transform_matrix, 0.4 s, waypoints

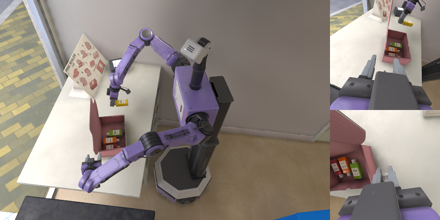R 528 -201 125, 25 11 -96, -5 -99 -13, 19. L 629 223 205, -1 -86 -50, -100 1 0, 50. Base. Camera 409 857 1394, -14 -60 -79, -98 17 5
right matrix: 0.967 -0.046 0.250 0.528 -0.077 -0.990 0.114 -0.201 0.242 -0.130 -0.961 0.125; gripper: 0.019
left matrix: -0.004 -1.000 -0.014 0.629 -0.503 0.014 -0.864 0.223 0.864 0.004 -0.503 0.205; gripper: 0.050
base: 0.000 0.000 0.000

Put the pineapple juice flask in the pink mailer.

right matrix: 0.965 -0.014 0.262 0.579 -0.019 -1.000 0.017 -0.101 0.261 -0.021 -0.965 0.106; gripper: 0.010
left matrix: -0.004 -1.000 -0.015 0.629 -0.502 0.015 -0.865 0.224 0.865 0.004 -0.502 0.205
